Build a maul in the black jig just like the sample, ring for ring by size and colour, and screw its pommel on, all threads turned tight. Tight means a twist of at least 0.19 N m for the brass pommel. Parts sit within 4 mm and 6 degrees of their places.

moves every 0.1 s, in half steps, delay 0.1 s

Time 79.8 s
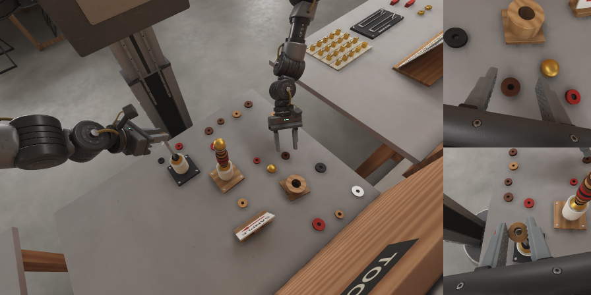C558 R442627342545571555577500437025e359547284 L542677350507571430400500490053e558582439

hold
hold
hold
R500506500
R500518500e508504500
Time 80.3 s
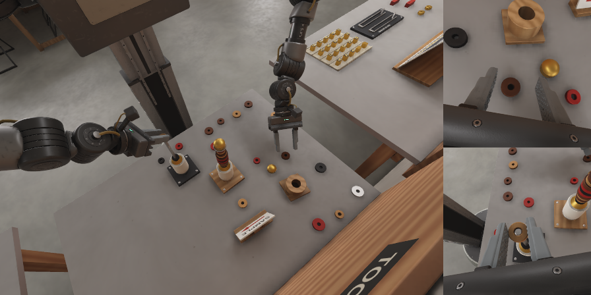C558 R442629342545571555577500437025e359549284 L542677350507571430400500490053e558582439

R500542500
R500564500 L500502500
R498584500 L502510498
R498596500 L503520494
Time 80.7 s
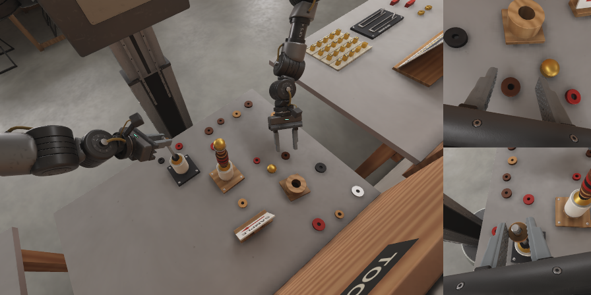C558 R442637342545571555577500437025e362553285 L542677350507571430400500490053e558582439

R498592500 L503534494
R500576500 L503546496
R500552500 L502542498
R500528500500500500516 L502528500500500500460
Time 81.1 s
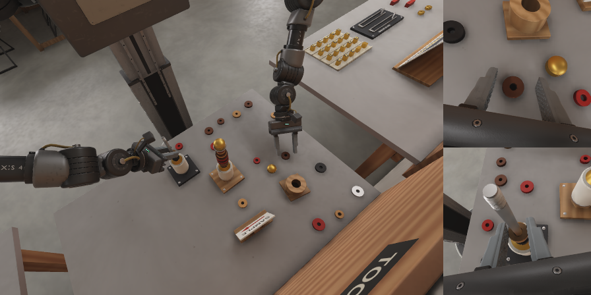C558 R442655342545571555577500437025e365566288 L543684349507571430400500490053e555587437

L500512500500500500460
L498506502500500500460
L500500500500500500460
R500500500 L500500500500500500490
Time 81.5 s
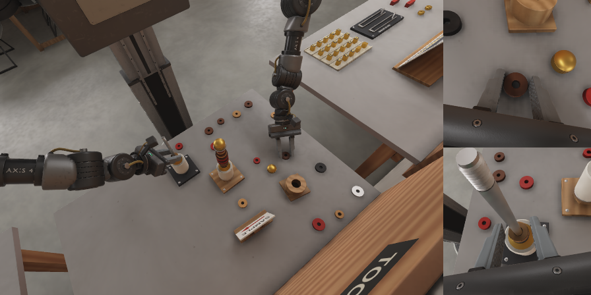C558 R442659342545570555578500437041e366568288 L543688349507571430400500490032e553589436

L500500500500500500490
R498498500500500500512 L500498500500500500490
R492488490 L498482502500502500500
R486474479 L492460500500506500500
